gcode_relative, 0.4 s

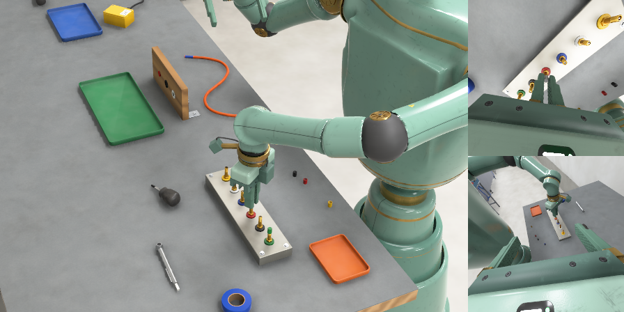R 303 -328 343, 32 82 -48, 94 -35 2, 110. L 471 -39 71, 0 0 -100, -93 -38 0, 9. Camera 1264 975 1238, -46 -63 -63, -81 58 1

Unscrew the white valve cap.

T2 G91 G1 X0.0 Y-0.1 Z0.0 A0.3 B0.0 C-0.2 S19.1
